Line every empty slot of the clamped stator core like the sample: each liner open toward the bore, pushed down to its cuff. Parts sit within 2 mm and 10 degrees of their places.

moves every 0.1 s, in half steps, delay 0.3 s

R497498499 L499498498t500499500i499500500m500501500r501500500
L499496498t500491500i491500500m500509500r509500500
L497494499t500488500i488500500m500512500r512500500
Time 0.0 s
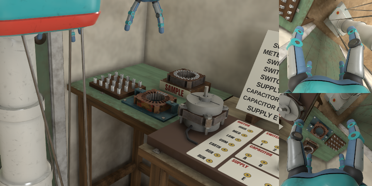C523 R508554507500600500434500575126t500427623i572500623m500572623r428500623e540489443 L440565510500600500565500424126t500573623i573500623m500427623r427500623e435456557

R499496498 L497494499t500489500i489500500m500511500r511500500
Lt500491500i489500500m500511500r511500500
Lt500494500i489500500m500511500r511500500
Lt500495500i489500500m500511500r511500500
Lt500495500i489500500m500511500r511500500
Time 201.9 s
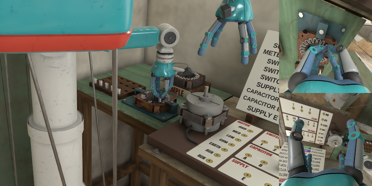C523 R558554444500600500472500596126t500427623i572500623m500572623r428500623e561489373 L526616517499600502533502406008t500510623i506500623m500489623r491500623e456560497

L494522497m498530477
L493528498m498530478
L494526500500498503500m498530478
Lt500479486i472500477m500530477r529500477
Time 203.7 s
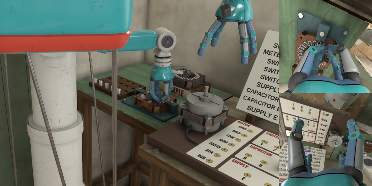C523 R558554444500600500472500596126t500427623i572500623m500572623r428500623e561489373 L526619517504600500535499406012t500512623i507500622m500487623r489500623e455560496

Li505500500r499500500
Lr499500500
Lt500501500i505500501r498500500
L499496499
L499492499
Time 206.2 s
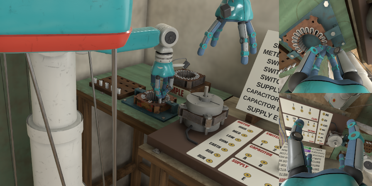C523 R557554444500600500472500596126t500427623i572500623m500572623r428500623e561489373 L526615517502600501588499452000t500506624i507500624m500494623r493500624e459560486

L493536498t500469473i460500458m500539458r541500457
L493536498t500464462i456500441m500543441r544500439
L493532498i456500442m500543442r544500440
L494530500t500465464m500543443r544500441
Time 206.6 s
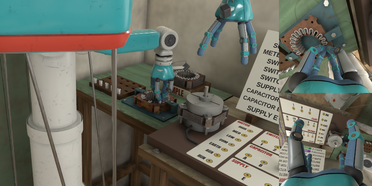C523 R557554444500600500472500596126t500427623i572500623m500572623r428500623e561489373 L526618516502600501588499452000t500506623i506500623m500495623r493500624e459560486

Li456500443
hold
hold
L494512500
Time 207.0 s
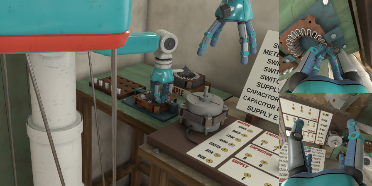C523 R557554444500600500472500596126t500427623i572500623m500572623r428500623e561489373 L526620516502600501588499452000t500504622i505500622m500496622r494500623e459560486

L493496501t500466465i457500444m500542444r543500442
L493476504t500474477i463500462m500536462r537500460e491502505
L490458507501502501500t500494493i486500489m500513489r514500488
L471466519504506504500t500510500i508500500m500491500r492500499
L450486535505510506500t500511501i510500501m500488501r490500500
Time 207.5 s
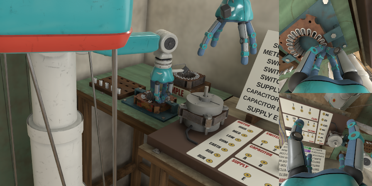C523 R558554444500600500472500596126t500427623i572500623m500572623r428500623e561489373 L526620516501600501588499452000t500504622i505500622m500496622r494500623e459560486

L428496552508514509500i509500501
L412498564509518510500
L405500568511520512500
L405500568509520513500e430498539
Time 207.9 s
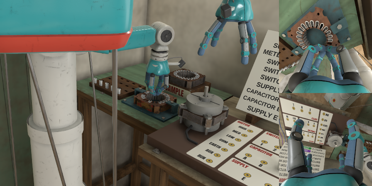C523 R558554444500600500472500596126t500427623i572500623m500572623r428500623e561489373 L520615520499600503586503448007t500511622i510500622m500491621r490500622e455561488

L414504563509518513500e439494537
L428510552508514512500e449494527
L452508533505508506500
L475504514503504503500
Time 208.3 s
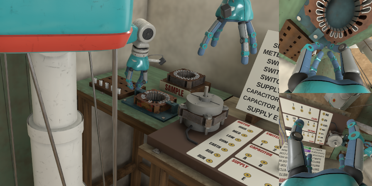C523 R558554444500600500472500596126t500427623i572500623m500572623r428500623e561489373 L500615535491599511577514437019t500516623i516500623m500484623r484500623e441561495

L491500505
hold
hold
hold
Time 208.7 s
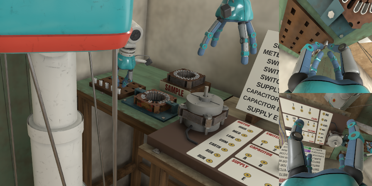C523 R558554444500600500472500596126t500427623i572500623m500572623r428500623e561489373 L489617543486598516571521433019t500516623i516500623m500484623r484500623e433560499

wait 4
L496516501
L494534503
L496532501
L499520501t500496500i496500500m500504500r504500500
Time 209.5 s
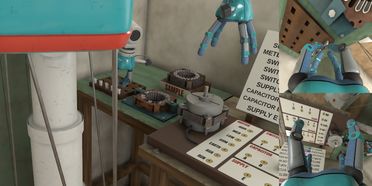C523 R558554444500600500472500596126t500427623i572500623m500572623r428500623e561489373 L489617543486598516571521433019t500516623i516500623m500484623r484500623e433560499

L500510500t500495500i495500500m500505500r505500500
Lt500495500m500505500
Lt500495500i495500500m500506500r505500500
Lt500500499i495500500m500501500r505500500
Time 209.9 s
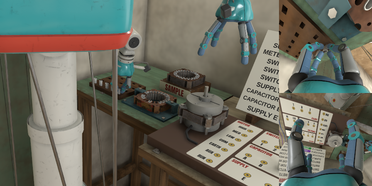C523 R558554444500600500472500596126t500427623i572500623m500572623r428500623e561489373 L488624543486598516571521433016t500514623i515500623m500485623r485500623e433560499

Lt500501500i495500500m500501499r505500500
Lt500501499i494500499r506500499
Lt500496499i497500498m500506497r504500498
Lt500494498i495500497m500508497r505500497
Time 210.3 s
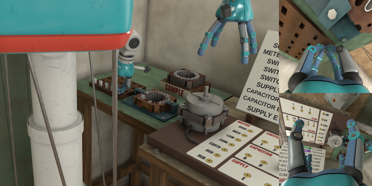C523 R558554444500600500472500596126t500427623i572500623m500572623r428500623e561489373 L488624543486598516571521433012t500512624i510500624m500487625r490500624e434561499

L497494500i495500496
L497486500r505500497
L500470500t500496498
L500456500499502501500
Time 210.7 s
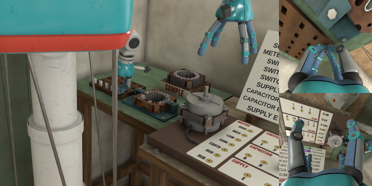C523 R558554444500600500472500596126t500427623i572500623m500572623r428500623e561489373 L488624543486598516571521433010t500511624i509500624m500488624r491500624e434561499

L506448495497506500500
L518450487497512500500
L545468464496528498500
L573488441493548498500e528500510
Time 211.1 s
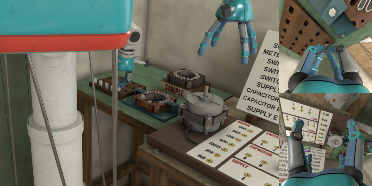C523 R558554444500600500472500596126t500427623i572500623m500572623r428500623e561489373 L488617543486598516570521432010t500511623i509500623m500488624r491500624e433560499

L597498422492562497500e541500512
L604498415492570497500
L599498418493566495500
L582498430496556496500
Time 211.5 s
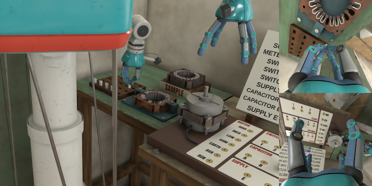C523 R558554444500600500472500596126t500427623i572500623m500572623r428500623e561489373 L500612534491598515550518415010t500511623i509500623m500488624r491500624e436560500

L554502453497538497500
L528506477499520499500
L509508492i495501498m500506498r506501497
L502508496
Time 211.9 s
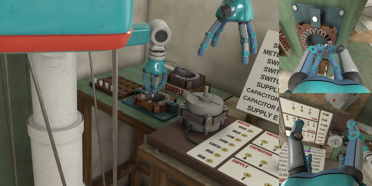C523 R558554444500600500472500596126t500427623i572500623m500572623r428500623e561489373 L521612518500599513507513401010t500511623i509500623m500488624r491500624e448560501

hold
L499500501
hold
hold
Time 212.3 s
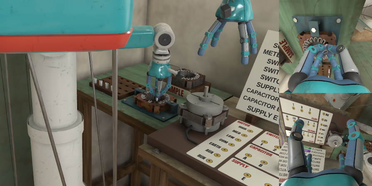C523 R558554444500600500472500596126t500427623i572500623m500572623r428500623e561489373 L523614516501599513502513401010t500511623i509500623m500488624r491500623e450560501

hold
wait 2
L497502500494494500500t500490495i488501493m500513493r513501492
L496506498490490501500t500483490i478501485m500524485r523501484
L499508499493492501500t500478485i471501477m500531477r530501476
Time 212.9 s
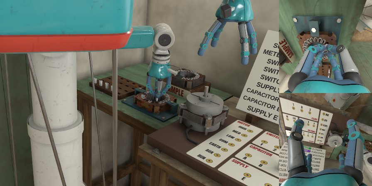C523 R558554444500600500472500596126t500427623i572500623m500572623r428500623e561489373 L523614516501599513502513401010t500511623i509500623m500488624r491500623e450560501

L500510500t500478484i472501477r529501476
L497514500i473501478r529501476
L494518500t500479485i473501479r529501476
L493522498i474501479r529501476
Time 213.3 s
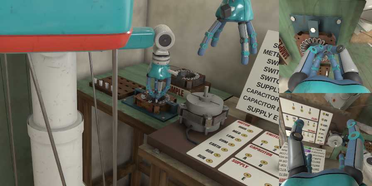C523 R558554444500600500472500596126t500427623i572500623m500572623r428500623e561489373 L523616516500600508507508401008t500510623i507500622m500489624r492500623e451560500

L494526500i474501480r529501477
L494524500i474501480r529501477
Lt500480486i473500478m500531476
hold
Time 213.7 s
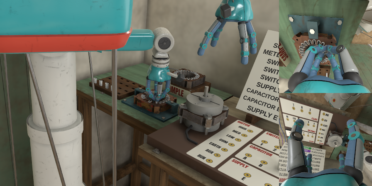C523 R557554444500600500472500596126t500427623i572500623m500572623r428500623e561489373 L523618516501600509507509401007t500510622i506500622m500489623r492500622e451560500

hold
hold
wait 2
L494506500t500484490i479500485m500525483r523500484
L497500500t500494498i492500496m500509496r509500496
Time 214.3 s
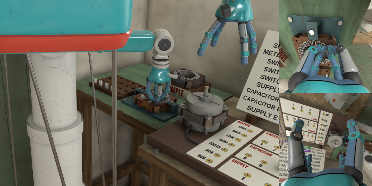C523 R557554444500600500472500596126t500427623i572500623m500572623r428500623e561489373 L523619516500600509507509401007t500510622i506500621m500489623r492500622e451560500

L499498499t500501500i501500500m500499500r499500500
L499494499t500502500i502500500m500498500r498500500
L497482500497502500500t500503499i503500499m500497499r497500499
L497470500493506498500t500503499i502500499m500498499
L499468499490508498500m500498499r498500499
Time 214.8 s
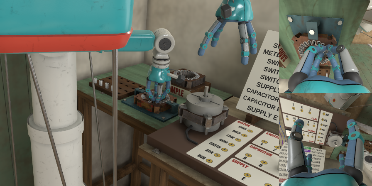C523 R558554444500600500472500596126t500427623i572500623m500572623r428500623e561489373 L523619516500600508507508401011t500512623i508500622m500488624r490500623e451560500

L497476500489504497500t500497501i499500502m500505500r503500501
L499486501493482498500t500497501m500505500r503500501
L497494500497454500500t500496501i498500501e504502480
L500498497499430499500t500495500i495500500m500506500r505500500
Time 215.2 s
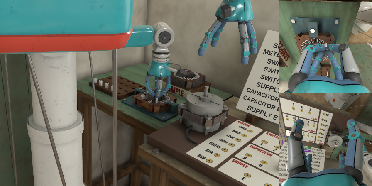C523 R558554444500600500472500596126t500427623i572500623m500572623r428500623e561489373 L523614515501600503503503400016t500515622i510500621m500485623r488500622e451560501

L499500499500418500500t500495500i494500500m500505500r505500500
L499502499499422501500t500495500m500505500r505500500
L500502500500438500500t500494499i495500499m500506499r505500499
L500504500500464500500t500497498i494500497m500506497r505500497
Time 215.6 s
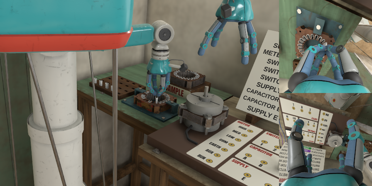C523 R558554444500600500472500596126t500427623i572500623m500572623r428500623e561489373 L523613515502600501548500412005t500509624i508500624m500491624r492500624e452561494

L499506499t500494496i491500495m500509495r509500495
L497508500t500494496i490500495m500509495
L494512500t500494498
L494514500t500494498r508500496
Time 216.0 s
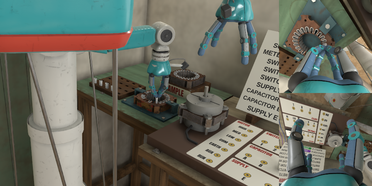C523 R558554444500600500472500596126t500427623i572500623m500572623r428500623e561489373 L523614516501600500572499431002t500508624i507500625m500492625r493500624e454561489

L493522498
L493528498t500495497i492500496
L493534498
L493536498m500507496
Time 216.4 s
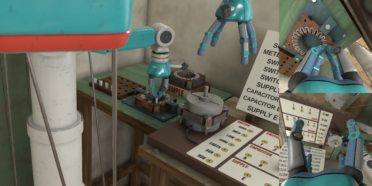C523 R557554444500600500472500596126t500427623i572500623m500572623r428500623e561489373 L523615516502600501572499430001t500508624i506500624m500493624r493500624e454561489

L492536500i493500496
L492536500
L492536500m500507497r507500497
L493532498i493500497
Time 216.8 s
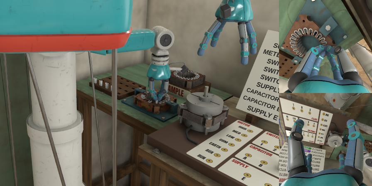C523 R557554444500600500472500596126t500427623i572500623m500572623r428500623e561489373 L523618516502600501572499430001t500508624i506500624m500493624r494500624e454561489

L493528498m500506497
Lt500496497r506500497
Li494500497
hold
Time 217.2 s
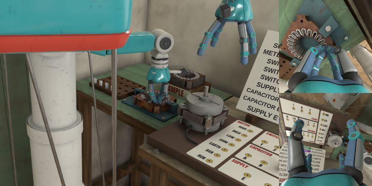C523 R557554444500600500472500596126t500427623i572500623m500572623r428500623e561489373 L523620516502600501572499430002t500508624i506500623m500493623r494500623e455561489

L493528498
L493526498
L493514498m500505497
L492498500t500496498i495500497r505500497e491502505
L490478501t500500499i499500499m500501499r501500499
L485460508501500501500t500506500i507500500m500494500r494500500
L469466523504500502500t500510500i512500500m500489500r489500500
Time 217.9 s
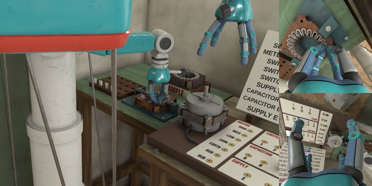C523 R557554444500600500472500596126t500427623i572500623m500572623r428500623e561489373 L523620516502600501572499430002t500508623i506500623m500493623r494500623e455561489

L446486544507500505500i512500500r489500500
L422496566508500509500t500505500i508500500r492500500
L404498582509500510500m500497500
L397500586511500512500i501500500r499500500e432496538
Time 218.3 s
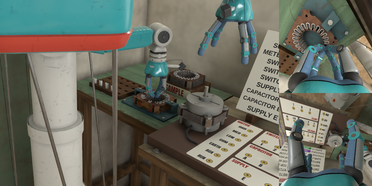C523 R558554444500600500472500596126t500427623i572500623m500572623r428500623e561489373 L519615518501600502572501431011t500513623i510500623m500488623r490500623e451561490

L397502583511500512500t500499500i499500500m500501500e433492539
L407504577512500510500
L421508564511500509500r501500500
L447508543m500501500
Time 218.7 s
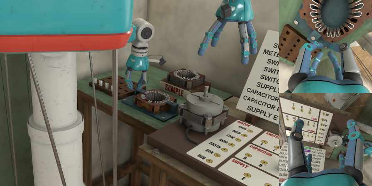C523 R558554444500600500472500596126t500427623i572500623m500572623r428500623e561489373 L500615534493599509572511431023t500518623i518500623m500482623r482500623e439561496

L472504523503498503500
L490500509i499500500m500501500
hold
hold
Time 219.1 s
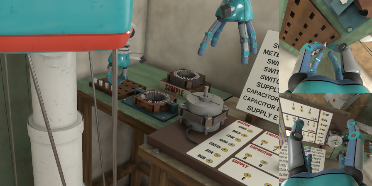C523 R558554444500600500472500596126t500427623i572500623m500572623r428500623e561489373 L483616548487598516571520432021t500517623i517500623m500482623r483500623e429559501

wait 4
L499498499
hold
L499500499
hold
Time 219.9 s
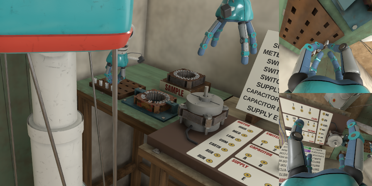C523 R558554444500600500472500596126t500427623i572500623m500572623r428500623e561489373 L482617549486598516571521433020t500517623i516500623m500483623r483500623e428559502

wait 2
L499516501500502500500
L499534501
L497532500
L497520500t500496500i497500500m500504500r503500500
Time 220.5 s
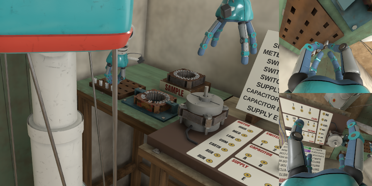C523 R558554444500600500472500596126t500427623i572500623m500572623r428500623e561489373 L482617549486598516571521433020t500517623i516500623m500483623r483500623e428559502

L497510500i496500500r504500500
Lt500495500i496500500m500505500r504500500
Lt500495500i495500500m500505500r504500500
Lt500495500i495500500m500505500r504500500
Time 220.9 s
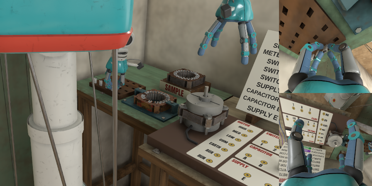C523 R558554444500600500472500596126t500427623i572500623m500572623r428500623e561489373 L482624549486598516570521432017t500515623i515500623m500484623r484500623e429559501

Lt500501500i495500500m500500499r505500500
Li495500500m500500499r505500500
Li495500500r505500500
Lt500497499i498500499m500504499r502500499
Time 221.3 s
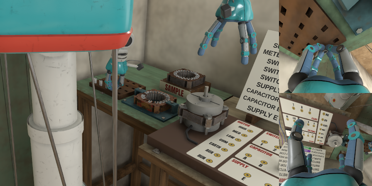C523 R558554444500600500472500596126t500427623i572500623m500572623r428500623e561489373 L482624549486598516570521432011t500511624i511500623m500487624r488500623e429559501

Lt500494498i495500496m500507497r505500497
hold
L500494500r505500497
L500486500t500496498
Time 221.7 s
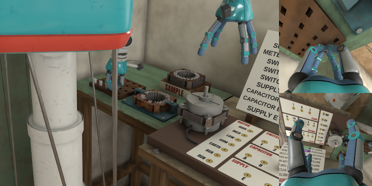C523 R558554444500600500472500596126t500427623i572500623m500572623r428500623e561489373 L482624549486598516570521432013t500513623i509500624m500487623r491500624e429559501

L500470500i495500498
L500456500
L504450496499504501500
L513452488497512500500e497496511
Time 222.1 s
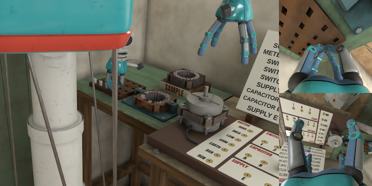C523 R558554444500600500472500596126t500427623i572500623m500572623r428500623e561489373 L482623549486598516570521432010t500511623i508500623m500488623r491500623e429559501

L535468468494530500500e502498511
L558488447493546498500e512500508
L577496430493560498500
L587498420493570498500
